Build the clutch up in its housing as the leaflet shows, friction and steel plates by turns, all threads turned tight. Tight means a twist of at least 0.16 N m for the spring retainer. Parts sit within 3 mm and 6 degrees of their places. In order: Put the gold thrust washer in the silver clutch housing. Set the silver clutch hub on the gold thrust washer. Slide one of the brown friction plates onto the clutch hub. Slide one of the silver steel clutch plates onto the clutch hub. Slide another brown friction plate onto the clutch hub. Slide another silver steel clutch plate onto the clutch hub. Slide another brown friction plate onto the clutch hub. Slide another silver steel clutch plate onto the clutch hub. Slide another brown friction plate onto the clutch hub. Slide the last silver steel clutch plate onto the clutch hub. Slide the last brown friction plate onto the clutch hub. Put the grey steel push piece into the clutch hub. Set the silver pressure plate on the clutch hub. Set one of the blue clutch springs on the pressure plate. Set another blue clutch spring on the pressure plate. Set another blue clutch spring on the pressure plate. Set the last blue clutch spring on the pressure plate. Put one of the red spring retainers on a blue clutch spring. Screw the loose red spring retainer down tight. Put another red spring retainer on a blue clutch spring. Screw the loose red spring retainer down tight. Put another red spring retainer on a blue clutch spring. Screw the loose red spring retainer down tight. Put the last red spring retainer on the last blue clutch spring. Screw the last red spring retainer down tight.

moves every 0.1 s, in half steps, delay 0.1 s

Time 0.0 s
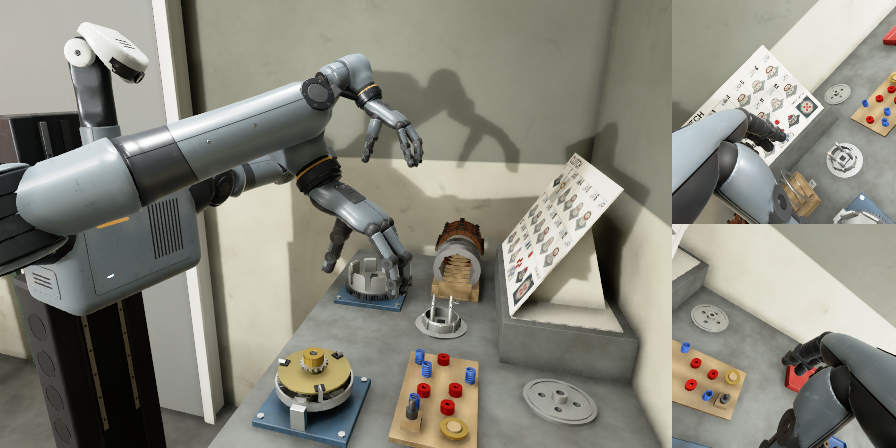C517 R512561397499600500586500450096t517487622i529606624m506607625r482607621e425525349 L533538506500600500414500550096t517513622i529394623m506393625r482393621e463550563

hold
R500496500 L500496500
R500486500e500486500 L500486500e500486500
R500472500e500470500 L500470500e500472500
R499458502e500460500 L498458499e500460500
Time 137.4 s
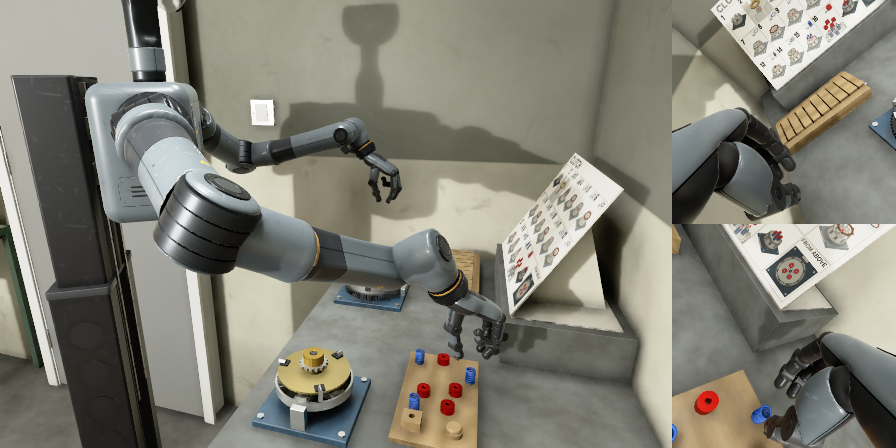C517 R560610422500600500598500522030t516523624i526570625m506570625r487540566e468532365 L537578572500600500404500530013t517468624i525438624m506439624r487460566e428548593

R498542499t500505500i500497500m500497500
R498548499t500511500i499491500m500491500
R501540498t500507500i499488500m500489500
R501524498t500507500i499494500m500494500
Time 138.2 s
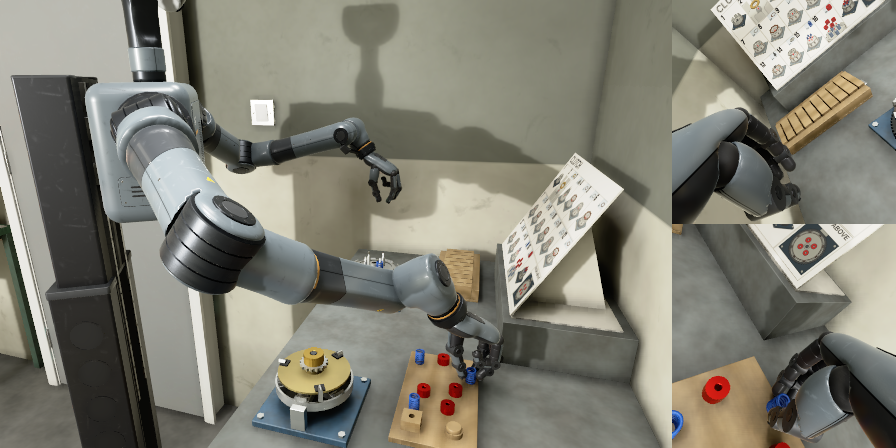C517 R560620421500600499598500522010t517534624i525561625m506561624r487540566e468538367 L537578572500600500404500530013t517468624i525438624m506439624r487460566e428548593

Rr500500497
R500498500i499491497r500500497
R499488502m500493497r500500497
R500476500r500500497
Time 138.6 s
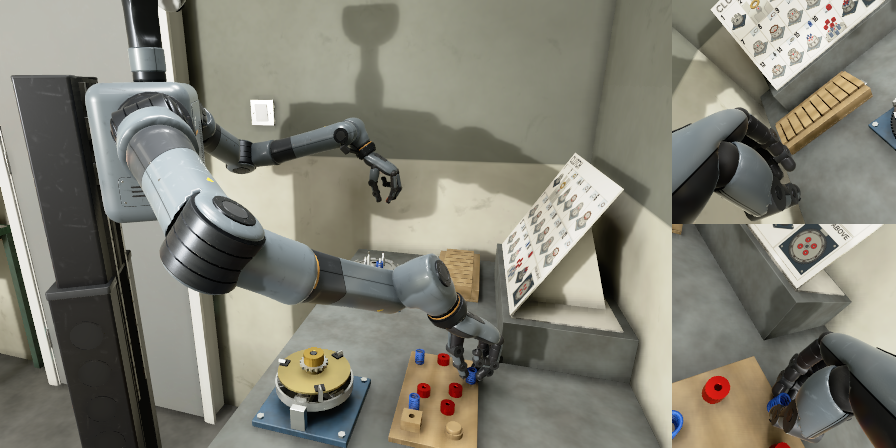C517 R560620422500600500598500522008t516535623i525560625m506560624r487540562e468538367 L537578572500600500404500530013t517468624i525438624m506439624r487460566e428548593

R500462500r500500497
R498450503500498500500
R493442515500486500500e503454487
R485442532502468501500t502513496i499492497r500501498e509444489
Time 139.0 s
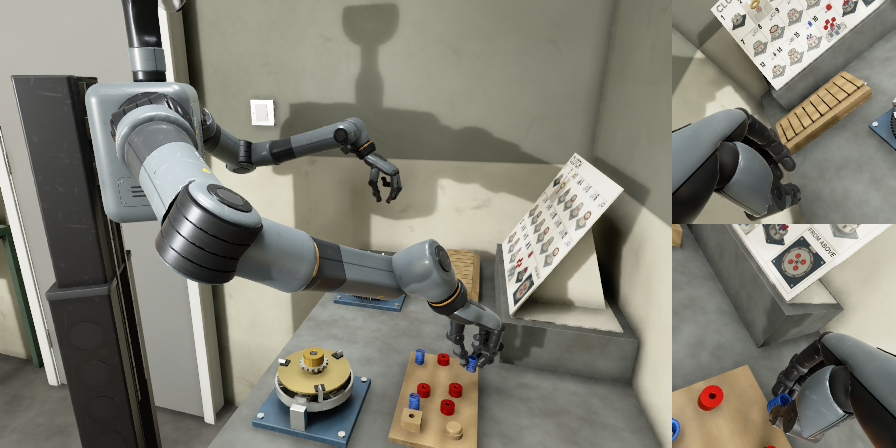C517 R560611422500600499597500523008t516535623i525560625m506560624r487540559e468531365 L537578572500600500404500530013t517468624i525438624m506439624r487460566e428548593

R476456553502448501500
R468472569500434500500
R466478575500428500500r500502499
R466478578500426500500
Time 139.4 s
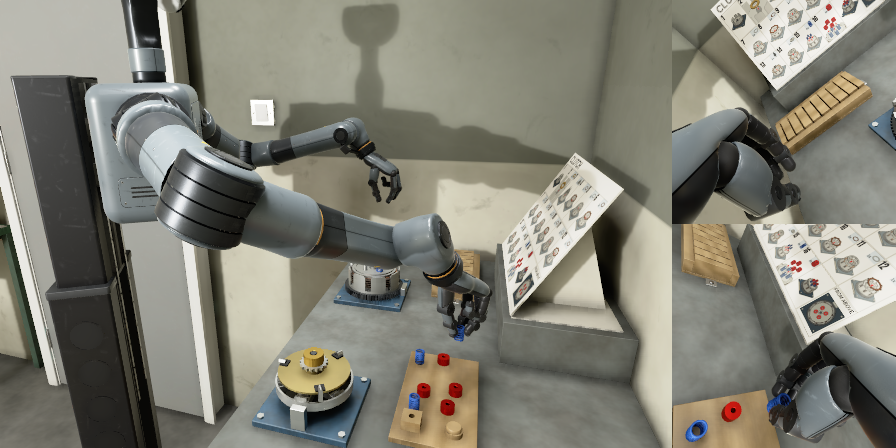C517 R555602434500600500580500560008t516535623i525559624m506559624r487541557e472522365 L537578572500600500404500530013t517468624i525438624m506439624r487460566e428549593

R466478578500426500500
R463480578500426503500
R462480583500426503500
R460478588502424501500
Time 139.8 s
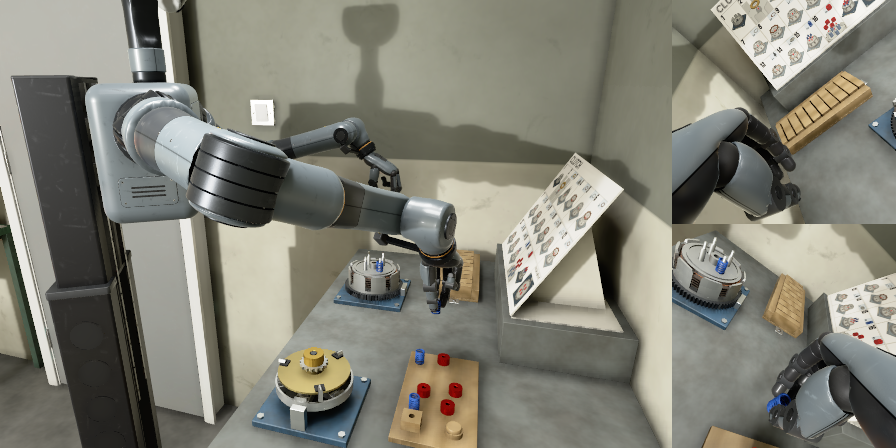C517 R548598448501600500543500590008t516535623i525559624m506559624r486543556e478521369 L537578572500600500404500530013t517468624i525438624m506439624r487460566e428549593

R456478600502426501500
R449478613500430500500
R445480620500440500500t502512496i499493498m500494498e555524575
R445482620499452502500e553516581
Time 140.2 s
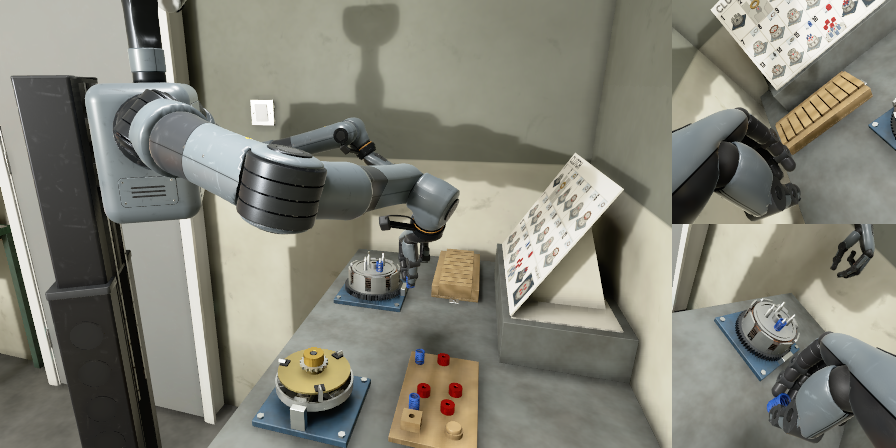C517 R537593473501600501484499599008t516535623i525559624m506559624r486543556e491527384 L537578572500600500404500530013t517468624i525438624m506439624r487460566e428548593

R444484622499460502500e548514584
R445486620500468500500m500494497e541516586
R446486616502472501500e534514589
R451488604502474501500t502511497e527510585
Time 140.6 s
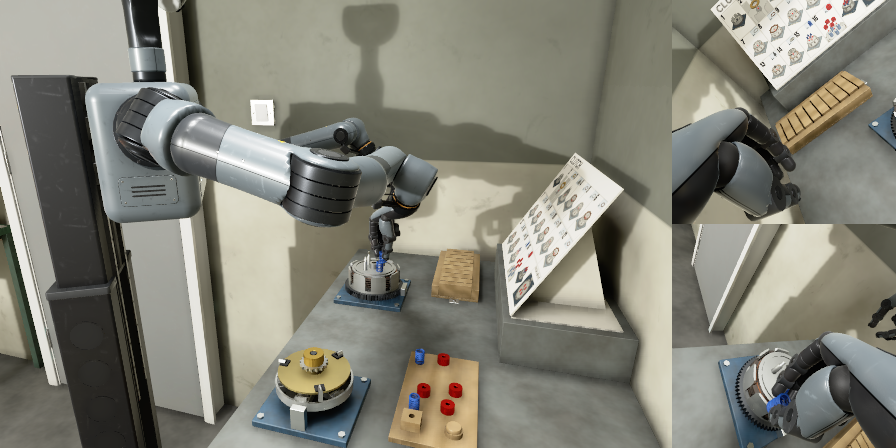C517 R527590496500600500459500591008t516535623i525560625m506559624r486543556e498530398 L537578572500600500404500530013t517468624i525438624m506439624r487460566e428548593

R464502574501482498500i499493498m500495498
R481512543501490498500
R492510517
R498504503
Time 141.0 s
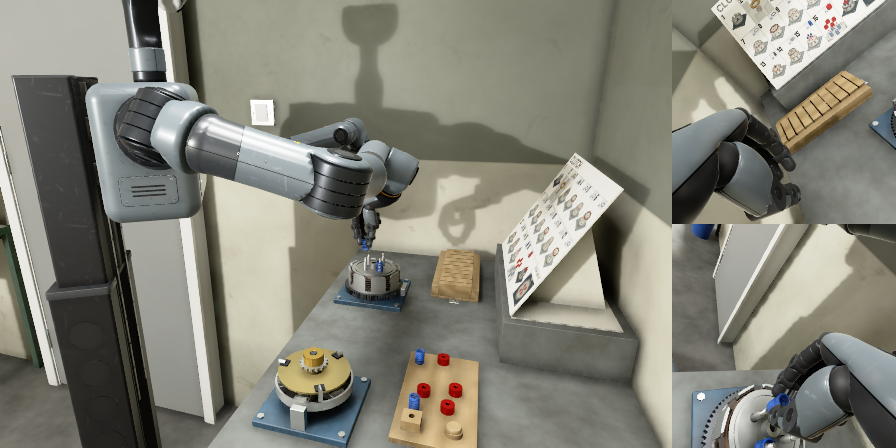C517 R519590514500600500446500584008t517535623i525560625m506559624r486543556e503532413 L537578573500600500404500530013t517468624i525438624m506439624r487460566e428548593

Rt501510497i500494498m500496498
hold
R500502500t501509497i500495498
R501516498
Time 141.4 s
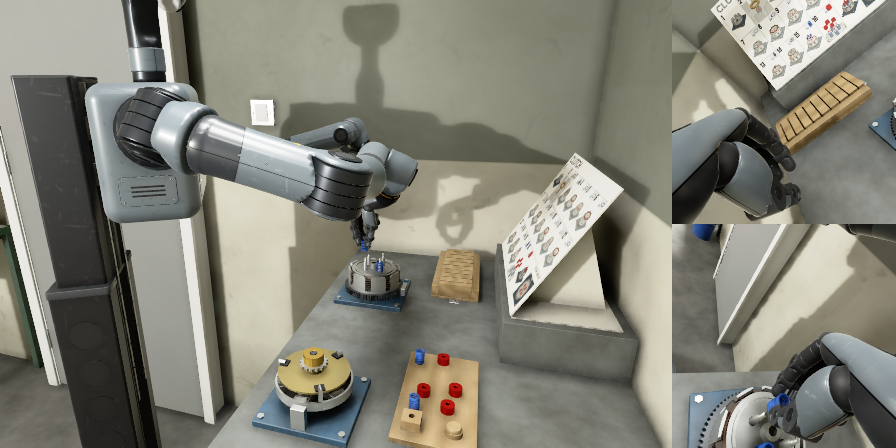C517 R519591514500600501446499584008t517535623i525559625m506559624r486543556e502532413 L537578572500600500404500530013t517468624i525438624m506439624r487460566e428548593

R504530498499500502500
R503538500t502511497i499493498m500495498
R502540501t502514496m500494498
R500538500i499492497
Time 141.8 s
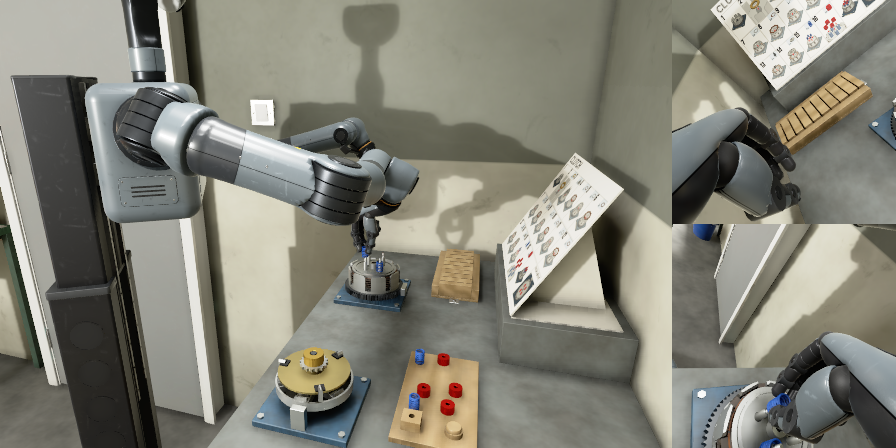C517 R519597514499600500446499584008t517535623i525560625m506559624r486543556e502536414 L537578572500600500404500530013t517468624i525438624m506439624r487460566e428548593

R498530499t501510497i500494498m500495498
R498518499t500503499i500498499m500498499
R501508498t500499500i500501500m500501500
Rt500499500i500501500
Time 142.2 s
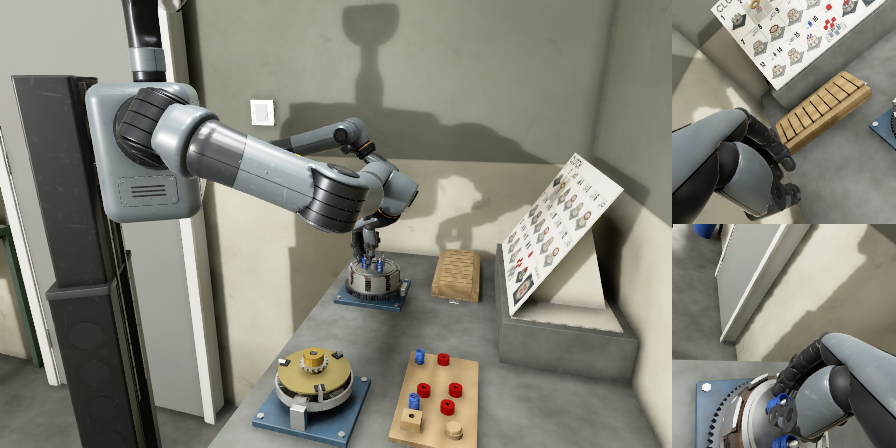C517 R519603514499600500446499584009t517534623i525560625m506559624r486543556e501538415 L537578572500600500404500530013t517468624i525438624m506439624r487460566e428548593

Rt500498500i500502500m500502500
Rt500498500i500502500m500503500
Rt500494500i501506500m500506500r500499502
Rr500499505
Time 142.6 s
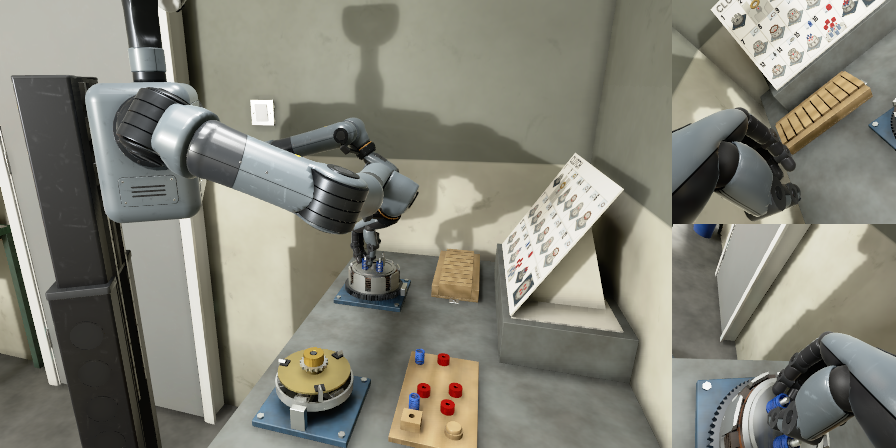C517 R519603514499600500446499584014t516532624i525562625m506562625r486543556e501538415 L537578572500600500404500530013t517468624i525438624m506439624r487460566e428548593

Rm500504500r500499505
Rr500499505
Rr500499505
R500492500r500499505
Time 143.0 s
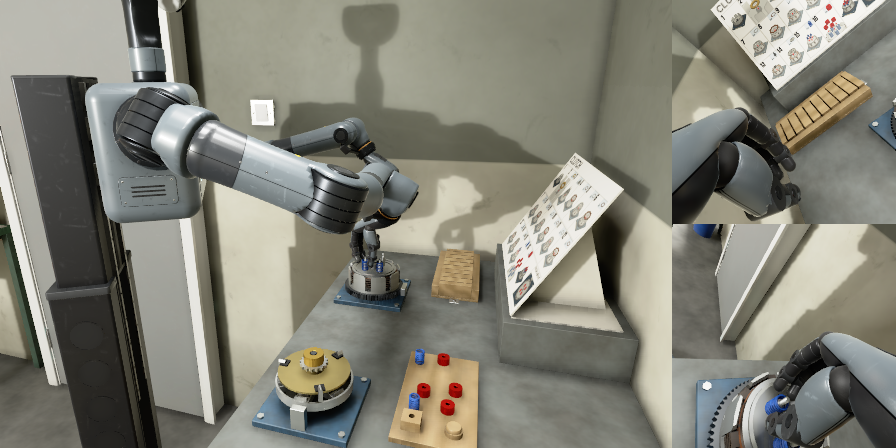C517 R519603513499600500446499584024t516527624i525567625m506567625r487542562e501538415 L537578572500600500404500530013t517468624i525438624m506439624r487460566e428548593

R500484500
R500476500
R500468497t501497500i500502500m500502500
R502456484500504500500i500503500e505474478
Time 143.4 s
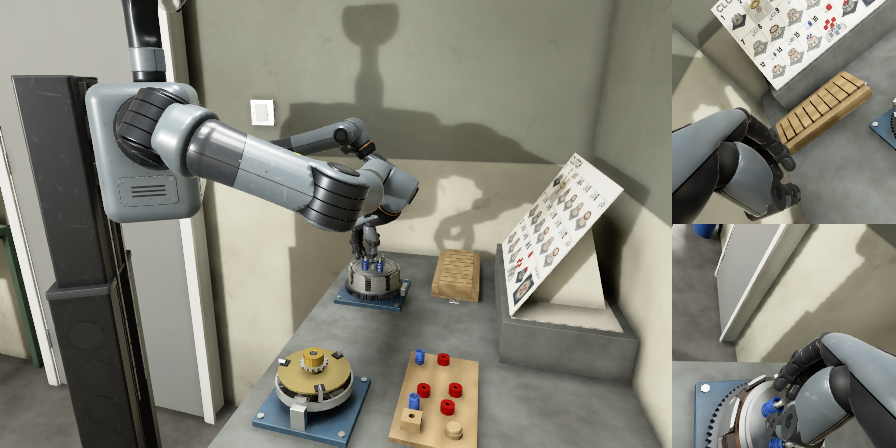C517 R519600513499600500446499584024t516527624i525567625m506568625r487541566e501537415 L537578572500600500404500530013t517468624i525438624m506439624r487460566e428548593

R509450466500512500500t500497500m500502500
R519462431500522500500i500501500
R527478399500532500500
R531488381500538500500
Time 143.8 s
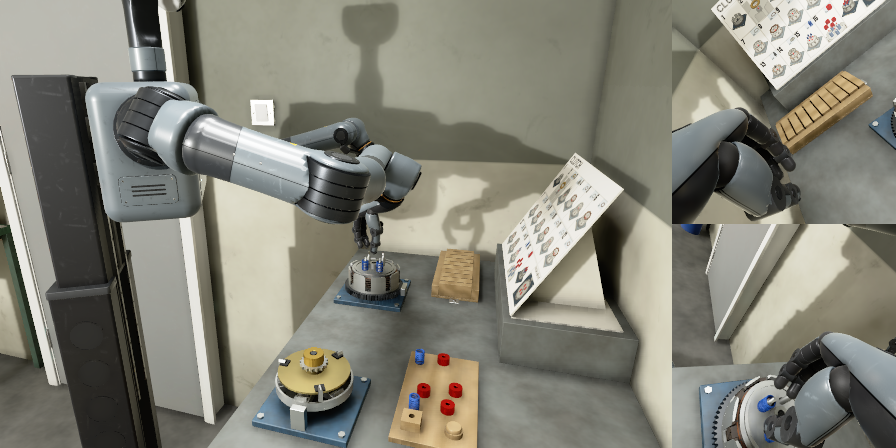C517 R522591506500600500454500589030t517524624i526570625m506570625r487541566e501532405 L537578573500600500404500530013t517468624i525438624m506439624r487460566e428548593

R531492381500538500500e451466395
R531502384500538500500e448462408
R531512384499538502500
R531526387499536502500
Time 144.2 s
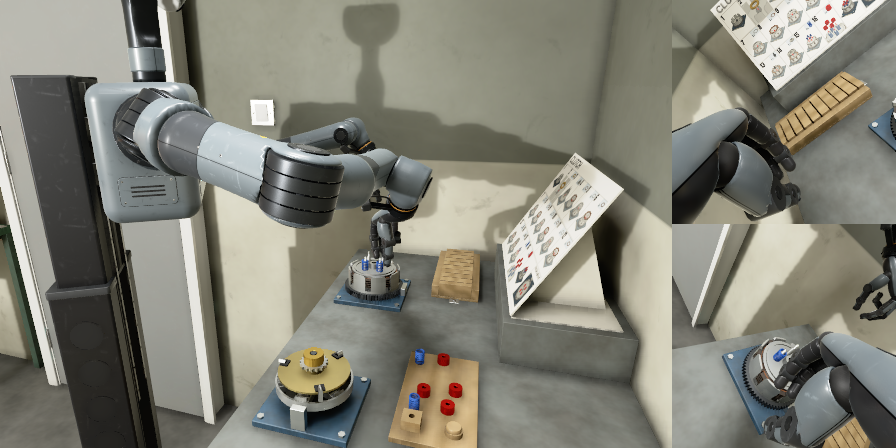C517 R528589480500600501481499598030t517523624i526570625m506570625r487541566e490525382 L537578572500600500405500530013t517468624i525438624m506439624r487460566e428548593

R533538388500536500500
R529548390500536500500
R529550393500534500500
R527550402498532499500
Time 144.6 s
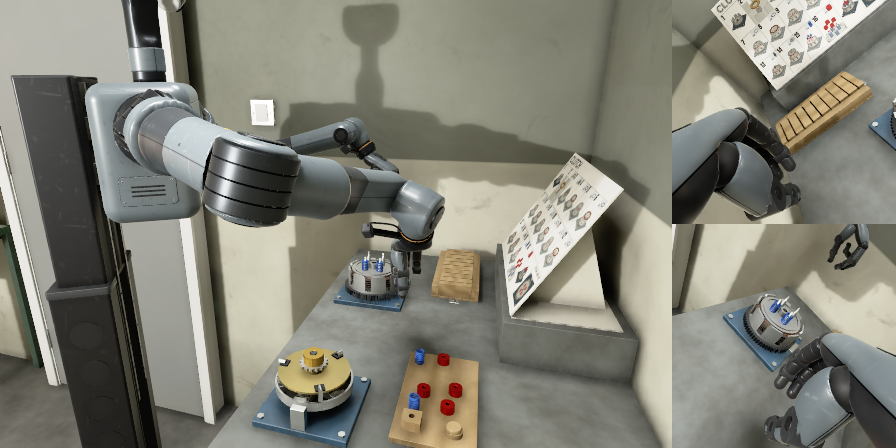C517 R535597456500600501509499600030t517523624i526570625m506570625r487541566e478521369 L537578572500600500404500530013t517468624i525438624m506439624r487460566e428548593

R524548412498528499500e472490480
R516542441500518500500e491494493
R508534471500510500500e498506499 Le499498504
R503520490
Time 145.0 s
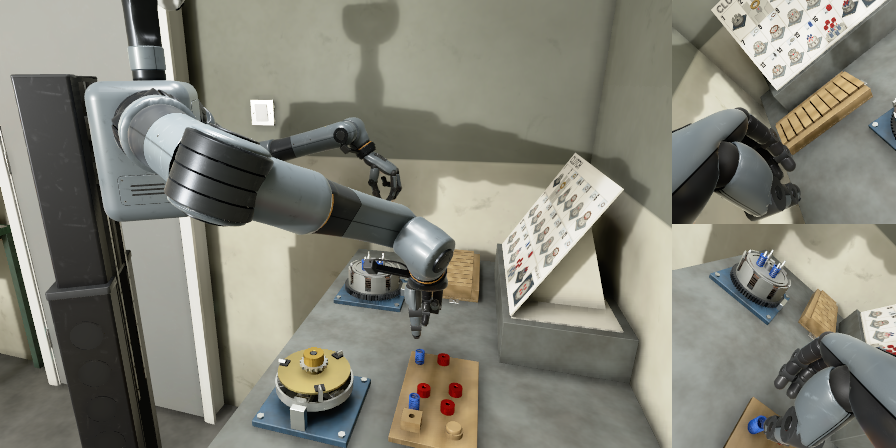C517 R540608437500600501529499596030t517523624i526570625m506570625r487541566e472520365 L537578572500600500404500530013t517468624i525438624m506439624r487460566e428548594

hold
R499500502
hold
hold
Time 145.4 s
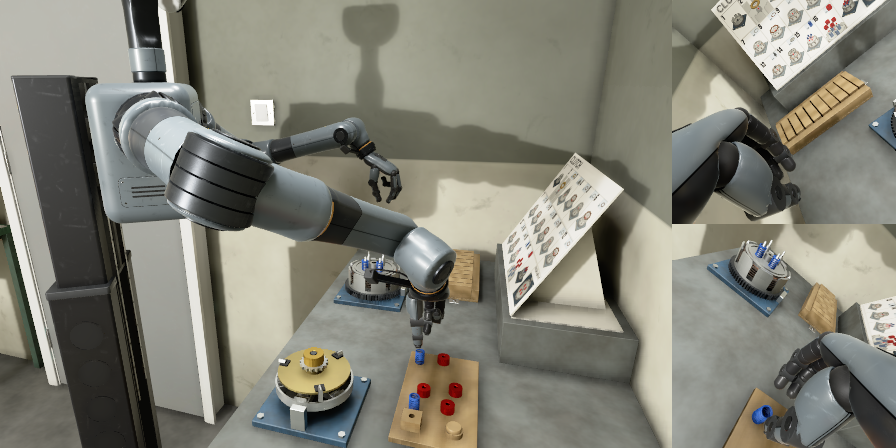C517 R540610436500600501530499595030t517523624i526570625m506570625r487541566e472520365 L537578572500600500404500530013t517468624i525438624m506439624r487460566e428548594

hold
R502522501
R503542500t500503500i500497500m500497500
R501548498t500509500i499492500m500492500
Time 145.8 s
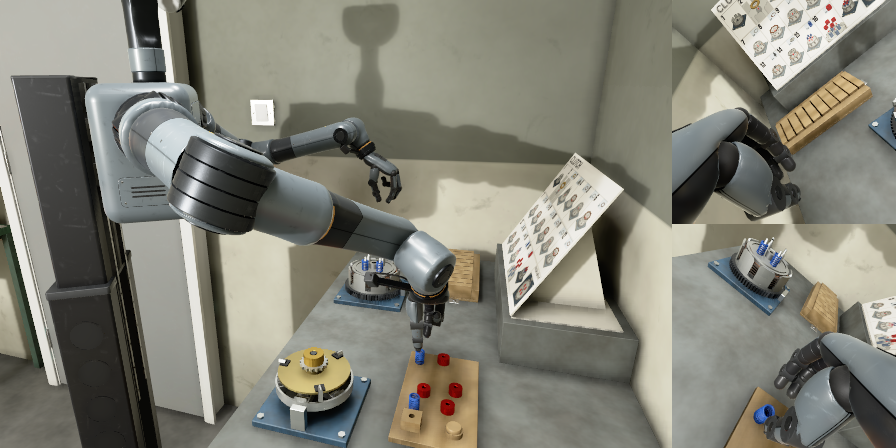C517 R540613436500600500530500595030t517523624i526570625m506570625r487541566e473521365 L537578572500600500404500530013t517468624i525438624m506439624r487460566e428548594

R501540498t500505500i500495500m500496500
R500524500t501506499m500498499r500500499
Rt500501500i500498500m500498500r500499500
Rt500504500i500495500m500495500
